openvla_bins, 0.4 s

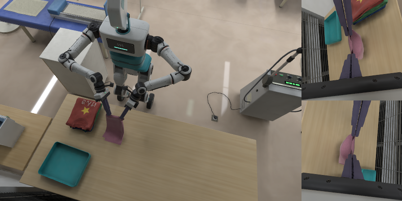R -289 90 1194, 22 90 37, -19 41 -89, 2. L -197 112 1184, -52 73 44, 18 -41 89, 2. Base. Camera 2100, 2 -46 -89

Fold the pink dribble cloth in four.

135 114 170 131 128 128 0 135 115 171 131 129 127 0 128 128 128
